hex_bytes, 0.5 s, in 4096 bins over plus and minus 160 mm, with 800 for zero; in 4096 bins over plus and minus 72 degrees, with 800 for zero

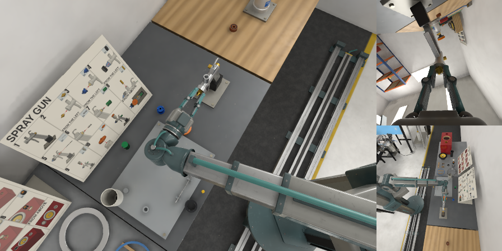R 30 692 338, 53 0 85, -78 -39 49, 16. Base. Camera 856, 0 95 32, 100 0 0

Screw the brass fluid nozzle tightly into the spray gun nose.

8008008007FB7F6816B07800800800
